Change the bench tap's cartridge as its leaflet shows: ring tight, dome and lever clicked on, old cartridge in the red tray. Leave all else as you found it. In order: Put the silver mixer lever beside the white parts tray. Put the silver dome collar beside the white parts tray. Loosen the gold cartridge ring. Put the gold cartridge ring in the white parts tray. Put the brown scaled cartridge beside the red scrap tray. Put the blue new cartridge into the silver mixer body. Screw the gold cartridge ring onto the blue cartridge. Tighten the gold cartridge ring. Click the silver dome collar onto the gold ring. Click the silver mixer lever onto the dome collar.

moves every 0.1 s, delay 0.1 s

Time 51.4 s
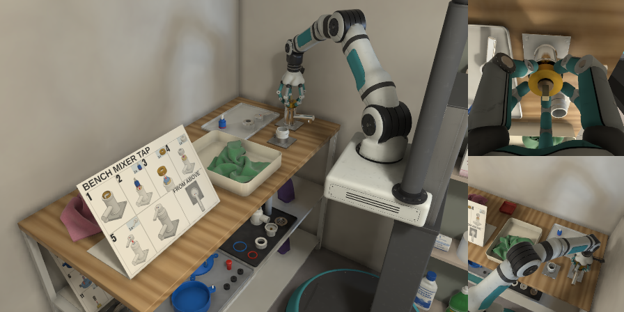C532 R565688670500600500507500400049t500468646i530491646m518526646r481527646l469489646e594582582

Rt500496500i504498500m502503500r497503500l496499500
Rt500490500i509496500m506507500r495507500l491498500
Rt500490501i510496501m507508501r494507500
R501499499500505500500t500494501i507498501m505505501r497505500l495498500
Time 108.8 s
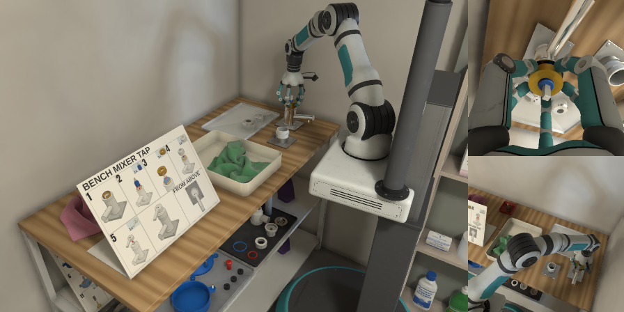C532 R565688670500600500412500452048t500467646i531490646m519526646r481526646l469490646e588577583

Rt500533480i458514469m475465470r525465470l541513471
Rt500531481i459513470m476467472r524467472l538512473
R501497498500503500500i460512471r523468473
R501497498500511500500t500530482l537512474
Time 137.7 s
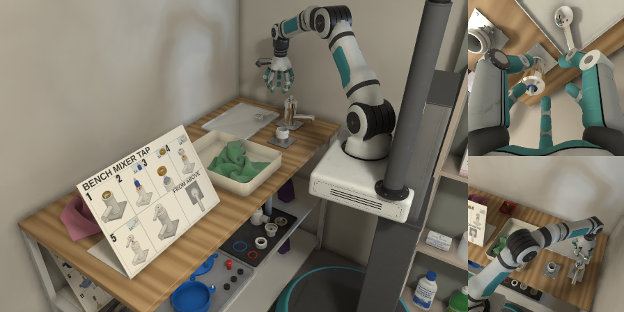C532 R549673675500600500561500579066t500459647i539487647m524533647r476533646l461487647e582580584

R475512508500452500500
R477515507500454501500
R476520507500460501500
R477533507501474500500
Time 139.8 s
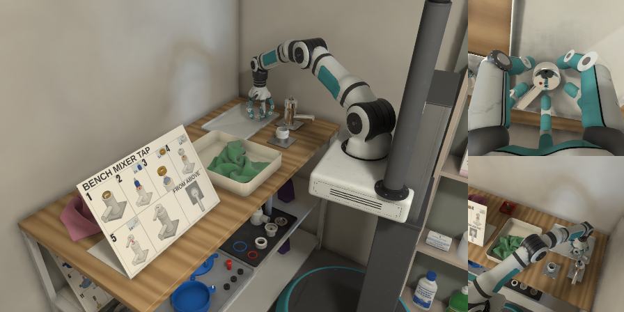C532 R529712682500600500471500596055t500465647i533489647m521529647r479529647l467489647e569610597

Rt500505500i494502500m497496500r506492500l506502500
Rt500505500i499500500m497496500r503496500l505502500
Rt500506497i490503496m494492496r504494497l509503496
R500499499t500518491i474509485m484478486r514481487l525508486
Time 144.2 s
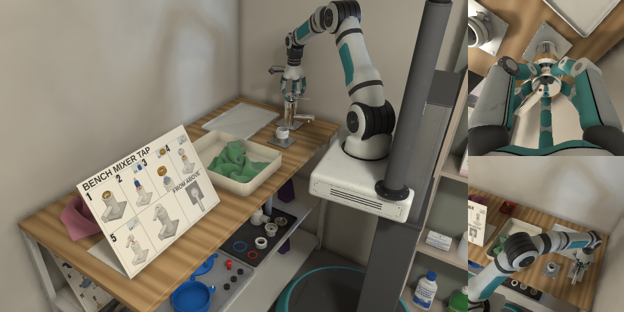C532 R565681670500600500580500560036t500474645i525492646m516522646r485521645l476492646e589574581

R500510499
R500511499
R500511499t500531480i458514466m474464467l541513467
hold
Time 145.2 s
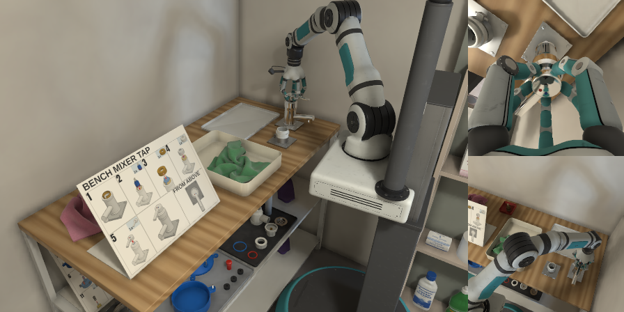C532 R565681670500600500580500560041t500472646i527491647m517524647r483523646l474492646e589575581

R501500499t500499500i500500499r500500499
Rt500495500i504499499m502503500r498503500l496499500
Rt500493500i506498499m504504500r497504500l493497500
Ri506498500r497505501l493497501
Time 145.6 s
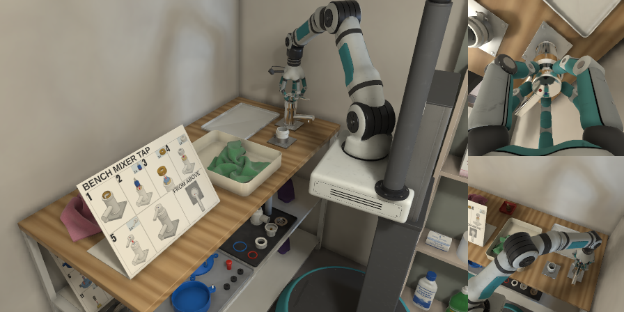C532 R565682670500600500580500560047t500468646i530490646m518526646r482525646l471491646e589575581

Rt500497501i503499501r498503501l496498501
R500497498t500497501i503499501m502503501r498503501l496499501
R500495498t500494500i505498500m503505500r496505500l494498500
R500487499t500491500i508497500m505507500r494507500l492498500
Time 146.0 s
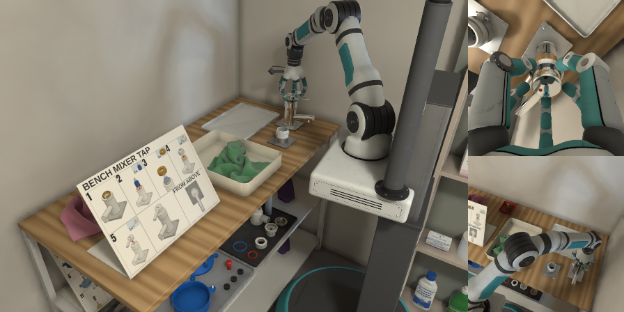C532 R565681670500600500580500560055t500464647i534489647m521529647r480529647l466489647e589574581

R501476499t500491500i509497500m505507500r494508500l491497500
R502466494
R505458485
R509462472
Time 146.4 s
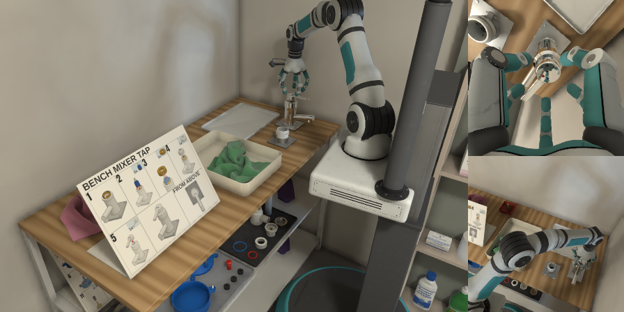C532 R566668667500600500580500560074t500455646i543486647m526536647r473537647l457486647e590569575

R513474457m501501500
R514486453
R513492459499501500500
R510496472
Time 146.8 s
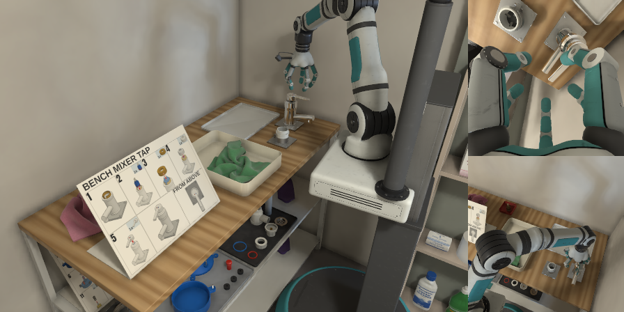C532 R571660650500600501581500559075t500454647i544486647m527537647r473537647l456486647e595558559

R506498485
R502499493
hold
hold
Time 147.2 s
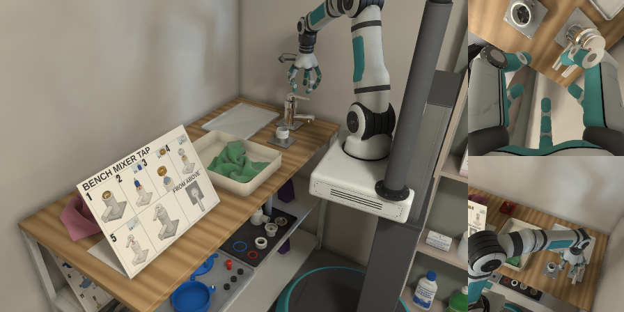C532 R573660646500600500581500559075t500454647i544486647m527537647r473537647l456486647e596556555

hold
hold
hold
R501500500
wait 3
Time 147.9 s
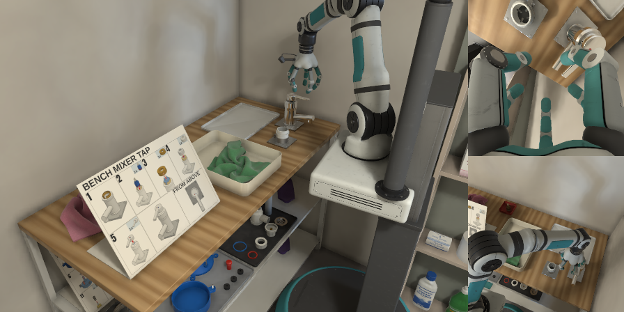C532 R573660646500600500581500559075t500454647i544486647m527537647r473537647l456486647e596557556

hold
hold
hold
hold
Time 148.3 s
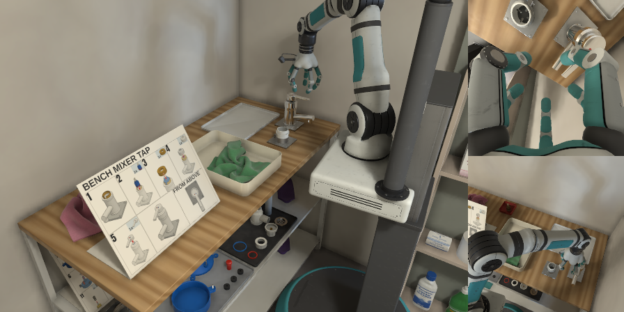C532 R573660646500600500581500559075t500454647i544486647m527537647r473537647l456486647e596557556

hold
hold
hold
hold
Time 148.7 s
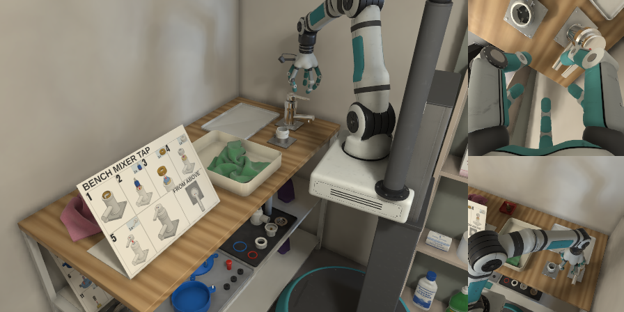C532 R573660646500600500581500559075t500454647i544486647m527537647r473537647l456486647e596557556

done
